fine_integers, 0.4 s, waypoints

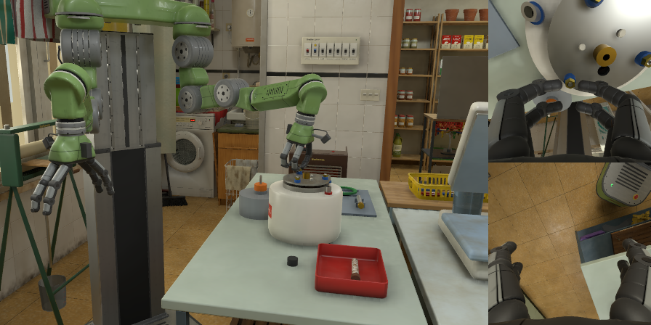R 511 -379 207, 0 -1 -100, -38 92 -1, 126, tips 19 -86 139, 18 86 140, -18 86 139, -18 -86 139. L 519 290 189, -18 -7 -98, 36 -93 0, 20, tips 18 18 131, 18 -18 131, -18 -18 131, -18 18 131. Base. Camera 1479 -674 503, -76 61 -21, 62 78 1
51101,-37896,20663,6104,-30803,114,12610,1858,-8612,13907,1842,8579,13951,-1842,8590,13932,-1842,-8630,13915,51865,29008,18891,30387,5736,-2922,2038,1816,1849,13091,1842,-1790,13096,-1842,-1789,13076,-1842,1788,13071,0,0,0

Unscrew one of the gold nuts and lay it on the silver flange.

51109,-37881,20666,6107,-30800,114,12610,1859,-8618,13948,1842,8615,13934,-1842,8616,13876,-1842,-8600,13878,51868,29061,18903,30410,5622,-2934,1201,1816,1299,13091,1842,-1340,13096,-1842,-1339,13076,-1842,1338,13071,3,9,-2
